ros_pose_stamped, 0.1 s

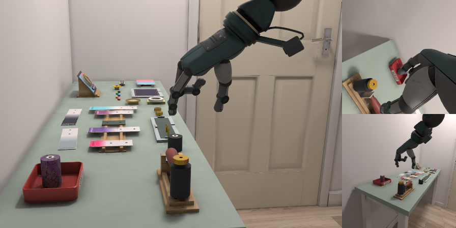R 481 -251 990, -3 -34 -94, 99 -10 0, 48, tips 15 4 124, 15 89 126, 6 43 74. Base. Camera 784 318 1147, -40 -88 -26, -91 41 1
pose: {position: {x: 0.4807, y: -0.2506, z: 0.9903}, orientation: {x: 0.731, y: 0.660, z: -0.129, w: 0.117}}
gripper: {position: 0.0475}
thumb: {thumb_x: 0.0150, thumb_y: 0.0038, thumb_z: 0.1243}
index: {index_x: 0.0153, index_y: 0.0893, index_z: 0.1257}
middle: {middle_x: 0.0063, middle_y: 0.0433, middle_z: 0.0744}
base: {forward: 0.0000, left: 0.0000, turn_left: 0.000}

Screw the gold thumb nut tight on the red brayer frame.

finished: true
